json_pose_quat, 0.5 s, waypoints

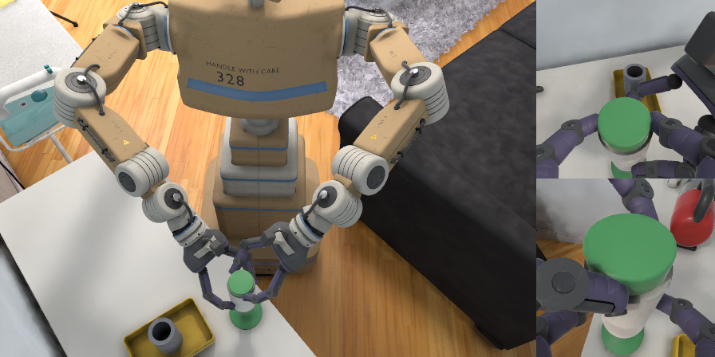R 615 -9 150, 51 61 -61, 77 -64 0, 48, tips 0 -33 146, 0 32 147. L 616 -3 215, 41 -70 -59, -86 -50 -1, 39, tips 0 27 145, 0 -28 146. Base. Camera 874 52 1000, -53 -1 -85, -3 100 0
{"right": {"position": [0.615, -0.009, 0.150], "rotation": [0.185, -0.813, -0.382, -0.398], "gripper": 0.048, "thumb": [0.000, -0.033, 0.146], "index": [0.000, 0.032, 0.147]}, "left": {"position": [0.616, -0.003, 0.215], "rotation": [0.224, 0.771, -0.446, 0.396], "gripper": 0.039, "thumb": [0.000, 0.027, 0.145], "index": [0.000, -0.028, 0.146]}, "base": [0.000, 0.000, 0.000]}

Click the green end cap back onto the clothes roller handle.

{"right": {"position": [0.616, -0.010, 0.149], "rotation": [0.186, -0.815, -0.380, -0.395], "gripper": 0.033, "thumb": [0.000, -0.030, 0.145], "index": [0.000, 0.027, 0.146]}, "left": {"position": [0.617, -0.002, 0.221], "rotation": [0.224, 0.777, -0.445, 0.385], "gripper": 0.024, "thumb": [0.000, -0.004, 0.132], "index": [0.000, 0.016, 0.124]}}
